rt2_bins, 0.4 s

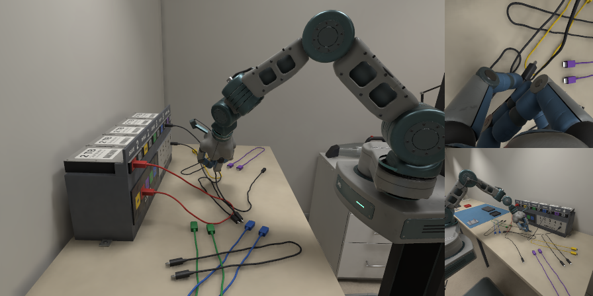R 527 -193 78, 12 -56 -82, -98 -21 0, 0, tips 0 -6 155, -23 0 95, 0 13 155, 16 0 125. Base. Camera 574 665 434, -9 -94 -33, -100 8 3

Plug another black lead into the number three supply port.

0 128 117 132 121 127 187 255 128 128 128 128 128 128 128 128 128 128 128 128 128 128 128
